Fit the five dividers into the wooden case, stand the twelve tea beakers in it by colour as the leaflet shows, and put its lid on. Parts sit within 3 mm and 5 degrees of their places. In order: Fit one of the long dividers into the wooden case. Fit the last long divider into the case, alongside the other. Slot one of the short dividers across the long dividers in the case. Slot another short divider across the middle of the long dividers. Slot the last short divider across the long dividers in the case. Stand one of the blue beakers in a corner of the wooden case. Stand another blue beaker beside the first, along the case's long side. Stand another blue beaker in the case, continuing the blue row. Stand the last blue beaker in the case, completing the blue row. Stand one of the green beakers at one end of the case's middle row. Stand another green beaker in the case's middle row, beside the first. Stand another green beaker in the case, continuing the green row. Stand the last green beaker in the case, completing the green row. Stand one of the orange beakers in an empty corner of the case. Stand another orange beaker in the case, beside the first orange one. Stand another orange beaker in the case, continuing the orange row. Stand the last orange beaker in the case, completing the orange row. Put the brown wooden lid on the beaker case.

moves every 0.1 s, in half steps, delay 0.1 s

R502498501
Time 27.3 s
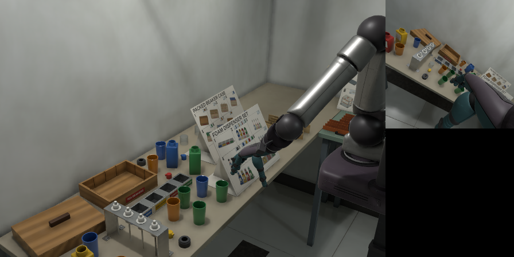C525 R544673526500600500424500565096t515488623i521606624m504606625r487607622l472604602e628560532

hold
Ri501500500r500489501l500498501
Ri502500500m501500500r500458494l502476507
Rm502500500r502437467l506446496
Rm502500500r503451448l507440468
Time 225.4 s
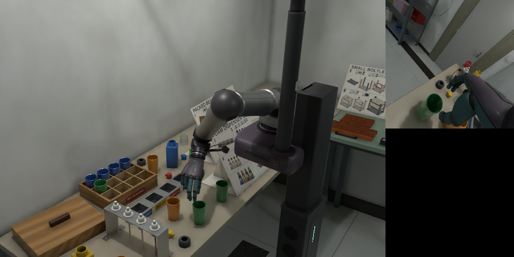C525 R502722573494598480470480407056t515511625i524582625m506582625r490541566l479539559e527619548

hold
R501500502
hold
hold
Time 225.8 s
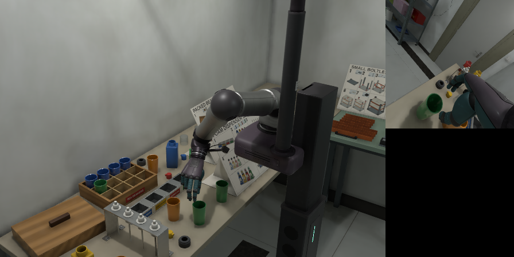C525 R502722574494598481470480407056t515511625i524582625m506582625r490541566l479539559e527619548

R511510499t500496500i500504500m500504500
R520520495
R526536495t500497500
R524544497e493540494
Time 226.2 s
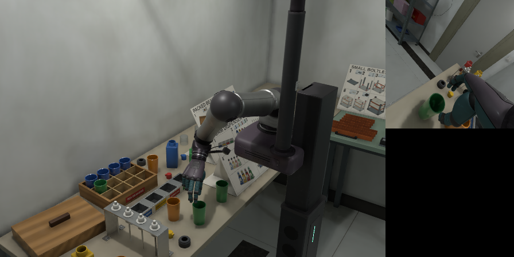C525 R503724573494598480470480407063t515508625i524586625m507586625r490541566l479539559e526621548

R515550498
R509548498
R504536499
R502526501
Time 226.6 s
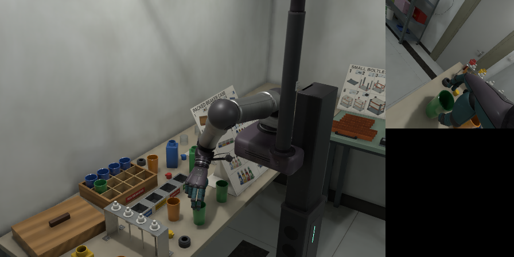C525 R506733573494598480470480407064t515507625i524586625m507586625r490541566l479539559e525627547

hold
hold
hold
hold
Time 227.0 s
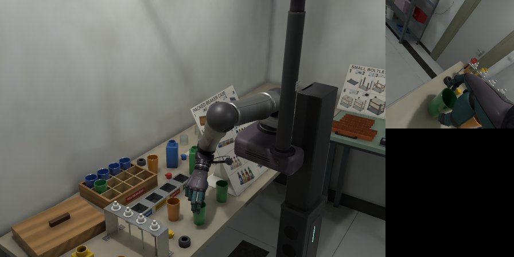C525 R506735573494598480470479407064t515507625i524586625m507586625r490541566l479539559e523630548

Rt500504500i500495500m500495500
hold
Rt500504500i500495500m500495500
Rt500504500i500495500m500495500
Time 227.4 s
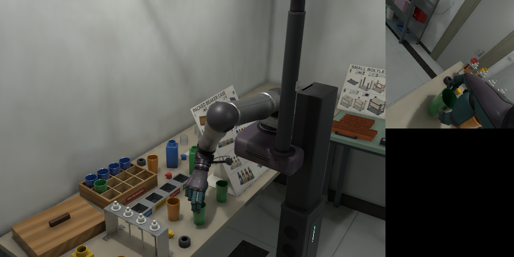C525 R506735573494598480470480407056t515511625i524582625m506582625r490541566l479539559e523630548

Rt500504500i500495500m500495500
Rt500504500i500495500m500495500
Rt500499500i500499500m500498500
Rt500505499i499498499m500498499
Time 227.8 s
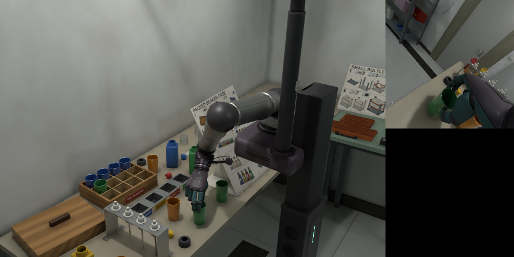C525 R506735573494598480470480407049t515513625i524577626m506577626r490541566l479539559e523630548

Rt501512498i499495499m500496498r500500497l500500498
Rt501517497i499493499m500493498
Rt501516498r500500497l501500497
Rt500516498i499491499m500492499r500500497
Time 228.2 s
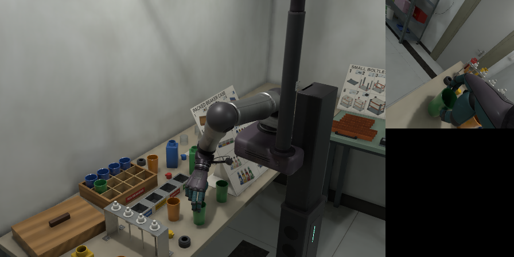C525 R506735573494598481470480407047t515515624i524577625m506577625r490540563l479539557e523630548

Rl501501498
Rr500500497l500500498
hold
Rt501516498r500501497l500500498
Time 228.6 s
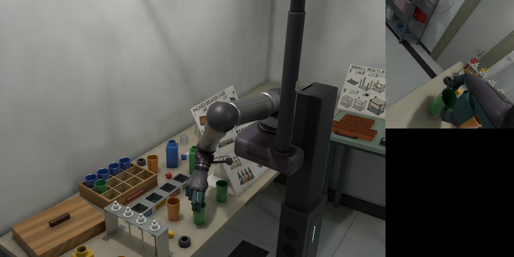C525 R506735573494598480470480407046t515515624i524576625m506576625r490540560l479539555e523630548

R504490501
R504472501
R502440501r500501498l500501498e523456494
R499406502e535424494
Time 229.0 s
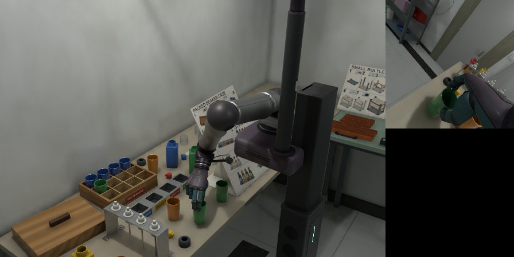C525 R506733573494598481470480407046t515515624i524576625m506576625r490541558l479540553e524629548

R492388506e540410499
R480390511498504499500r499501499l500501499e536410506
R460404524498510499500e520426518
R436418535498518499500e505442524
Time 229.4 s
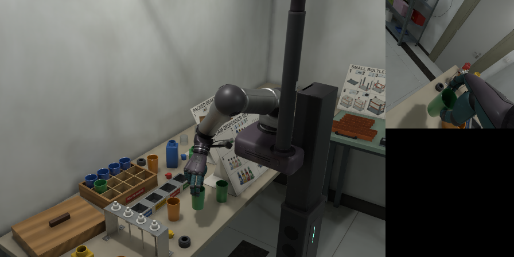C525 R504715574493598480469479407046t515515624i524576625m506576625r490542556l478541551e529615547

R413430550500524500500e490456533
R396446557500532500500e479470536
R388460563500538500500e471482535
R386474563500544500500e469492535
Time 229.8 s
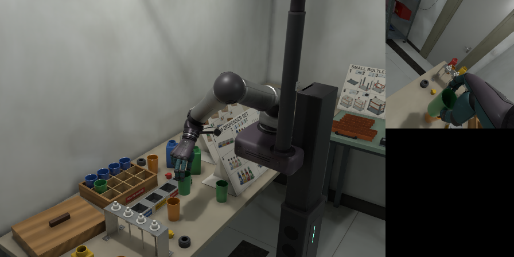C525 R489704581491598481456479413046t515515624i524576625m506576625r490543556l478541551e529607552

R388482561499546502500e469502528
R391488560501548502500
R393492558501548502500
R396496555501550502500e478510519
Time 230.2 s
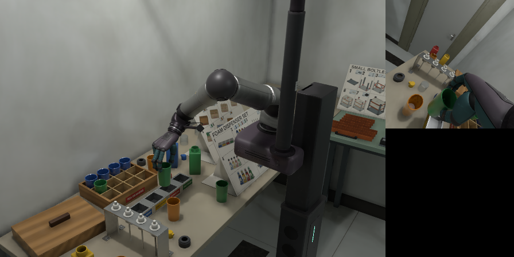C525 R469702592487598484435479427046t515515624i524576625m506576625r490543556l478541551e523606558

R396498555499550502500e479516515
R398500556499550502500e480518513
R396500557502548501500e477520514
R394498557502548501500e477520516
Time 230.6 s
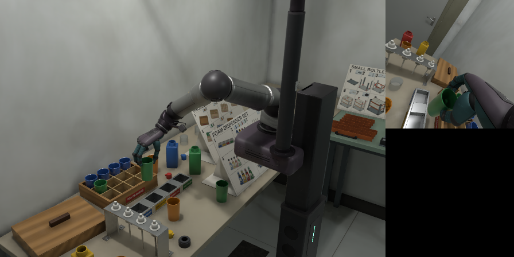C525 R451702601483598488417479448046t515515624i524576625m506576625r490543556l478541551e519608562

R387498559501548502500e474524519
R385500560501548502500e468532524
R384506562501544502500e465536527
R386512561501540502500e458544536
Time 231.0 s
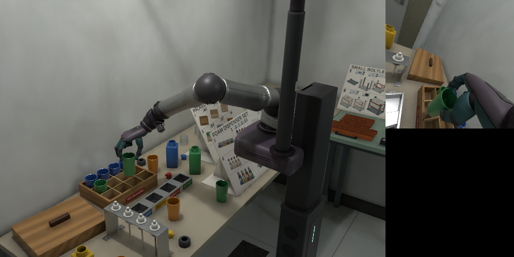C525 R432702612480598494406480473046t515515624i524576625m506576625r490543556l478541551e514612565

R402520551501530502500e460546536
R427524537499520502500e468540532
R453524524499512502500e477534522
R475524514
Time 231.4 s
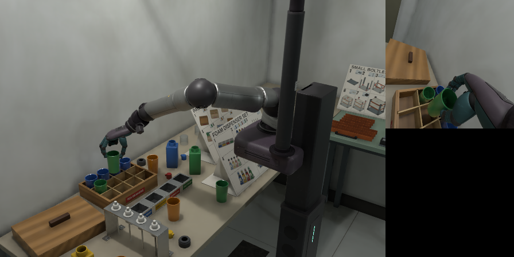C525 R416705620480598497403479489046t515515624i524576625m506576625r490543556l478541551e508619572

R490520507502504501500
R497516503
R500510500
R502504501
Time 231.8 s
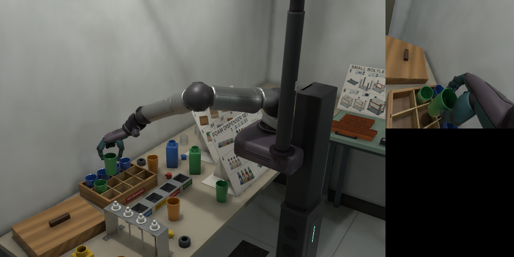C525 R413708621479598498403479491046t515515624i524576625m506576625r490543556l478541551e506622574

hold
hold
hold
hold
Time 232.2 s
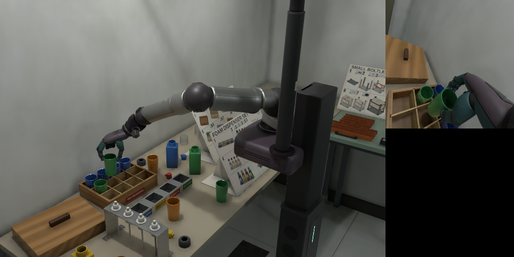C525 R413709621479598498403479491046t515515624i524576625m506576625r490543556l478541551e505623574

Rt502517498i500492499m499492498
R504496499
hold
hold
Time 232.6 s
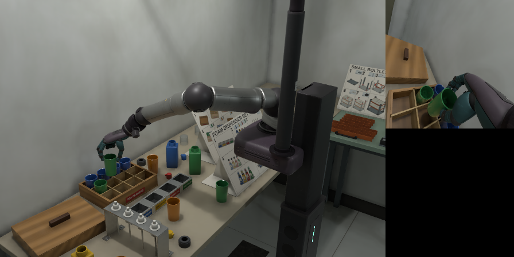C525 R413709621479598498403479491046t515515625i524576625m506576625r490543556l478541551e505623574

hold
R504516501501500498500
R504534501499500496500
R504558501
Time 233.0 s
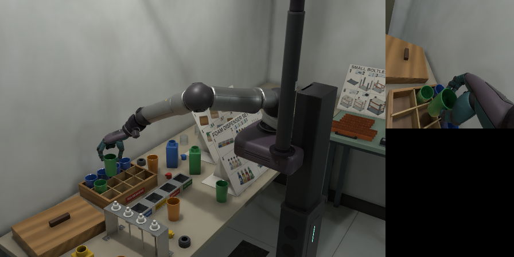C525 R413710621480598498402480491046t515515625i524576625m506576625r490543556l478541551e505623574

R503570503499502496500e485550508
R504578501e486562504
R504580499
R504570499
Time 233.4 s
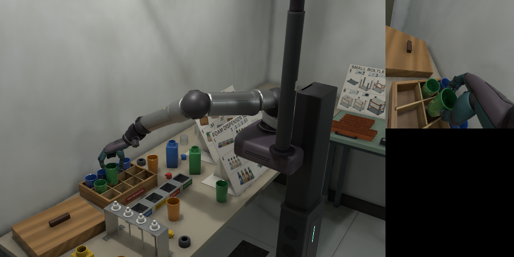C525 R413722622483598498402482492046t516515625i524576625m506576625r490543556l478541551e503630575

R504558501
R504542501
R504528501
R502514499
